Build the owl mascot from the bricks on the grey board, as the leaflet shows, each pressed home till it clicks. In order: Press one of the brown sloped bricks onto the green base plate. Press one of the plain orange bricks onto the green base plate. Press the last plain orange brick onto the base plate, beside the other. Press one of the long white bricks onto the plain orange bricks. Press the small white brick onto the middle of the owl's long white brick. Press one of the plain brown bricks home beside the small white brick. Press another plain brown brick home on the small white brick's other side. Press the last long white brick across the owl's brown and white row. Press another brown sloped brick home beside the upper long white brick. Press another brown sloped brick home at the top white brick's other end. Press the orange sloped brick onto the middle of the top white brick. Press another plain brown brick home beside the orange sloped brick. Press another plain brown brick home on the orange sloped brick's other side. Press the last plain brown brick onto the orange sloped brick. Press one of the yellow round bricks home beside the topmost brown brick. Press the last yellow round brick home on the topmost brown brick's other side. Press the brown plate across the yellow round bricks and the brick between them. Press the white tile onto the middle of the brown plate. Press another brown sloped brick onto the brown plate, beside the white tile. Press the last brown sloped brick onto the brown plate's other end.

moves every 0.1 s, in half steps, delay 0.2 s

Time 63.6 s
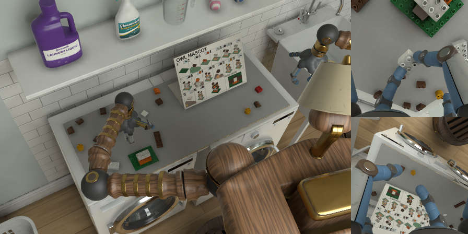C556 R656821525500600500403500476043t500468679i646500658m500532679r354500658e749761480 L458889485499600500539501408025t500523678i627500671m500478678r372500670e438807383

L565514436497490499500i491500504r509500504e504510461
L551528451497494499500r507500503
L529534473
L511532490
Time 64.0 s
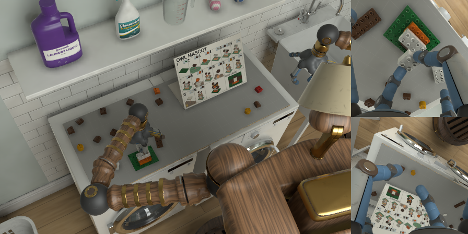C556 R656821525500600500403500476043t500468679i646500658m500532679r354500658e749761480 L472891471499600500546501411025t500523677i617500676m500478678r382500676e439810373

L501520497
hold
hold
hold
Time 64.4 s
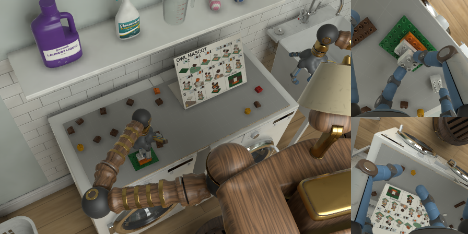C556 R656821525500600500403500476043t500468679i646500658m500532679r354500658e749761480 L473895470500600500546500411025t500523677i616500677m500478678r384500676e439813372

L499506496
L497512497499500498500
L499512496
L499508498
L502508499
